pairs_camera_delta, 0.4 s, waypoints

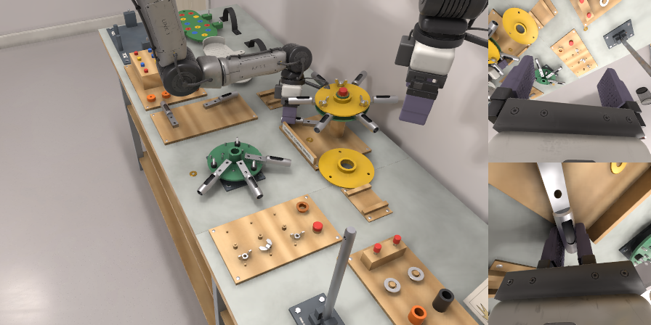R 131 -130 1214, -6 92 38, -14 37 -92, 20. L 280 -106 675, -1 73 68, -37 63 -68, 94. Base. Camera 756, 0 -73 -68

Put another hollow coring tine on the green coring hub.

R: position x=-3 y=-4 z=-2 rotation rx=+0.1 ry=+0.0 rz=-0.1 grip=-20 | L: position x=+0 y=+0 z=+0 | base forward=+0 left=+0 turn_left=+0.0
